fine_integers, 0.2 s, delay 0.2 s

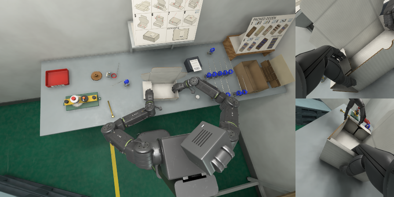R 480 -166 28, -14 6 -99, 18 98 3, 5, tips 13 34 103, 17 50 104, 3 52 103, -11 56 101, -24 58 92. L 462 67 76, 31 -11 -94, -94 13 -32, 66, tips 13 -1 104, 18 -78 105, 3 -79 105, -11 -78 102, -23 -79 90. Base. Camera 142 246 1133, 27 -14 -95, -16 -98 9
48015,-16594,2779,-2677,-29884,-657,454,1270,3381,10307,1732,4983,10361,341,5207,10304,-1053,5577,10133,-2360,5829,9188,46180,6652,7643,-19221,22277,-4340,6571,1281,-58,10441,1766,-7828,10542,261,-7950,10509,-1067,-7799,10196,-2321,-7911,8972,0,0,0

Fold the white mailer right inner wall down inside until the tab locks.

48091,-16218,3043,-2718,-29873,-757,0,1694,6197,8689,1689,4073,9931,351,4904,10167,-966,4899,10076,-2345,5419,9191,45873,6666,6487,-19468,22563,-4036,5011,1289,-68,10444,1770,-7789,10540,361,-5150,10109,-1063,-7819,10195,-2311,-7918,8968,2,3,0
